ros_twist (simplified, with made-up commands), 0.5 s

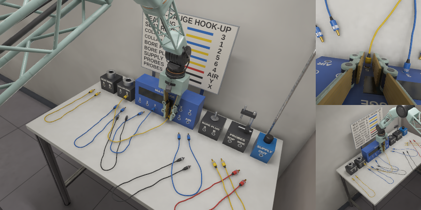R 950 -57 55, -1 0 -100, -1 100 0, 22. Base. Camera 193 -384 754, 70 37 -62, 52 -85 8

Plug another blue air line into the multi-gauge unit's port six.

twist: {linear: {x: -0.048, y: -0.074, z: 0.064}, angular: {x: 0.00, y: -0.03, z: 0.44}}
gripper: {position: 0.027}
cmd_vel: {linear: {x: 0.000, y: 0.000}, angular: {z: 0.000}}
